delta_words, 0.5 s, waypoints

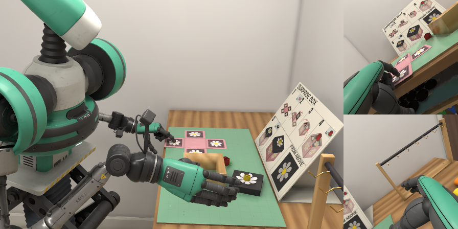R 101 422 688, 68 40 61, 67 -2 -74, 96, tips 15 -12 123, 21 106 124, 4 106 125, -13 107 122, -28 104 102. L -27 664 1305, 57 82 -2, -82 57 3, 53, tips 15 -2 124, 15 -96 125, 6 -44 75, -10 -40 66, -21 -39 60. Camera 654, 0 37 93, 100 -1 0

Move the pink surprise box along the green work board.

R right 0 L left 29 up 2 away 1 tipnear 2 cw 3 tipright 8 close 13t500487500i500503501m500500500r499500500l500500500
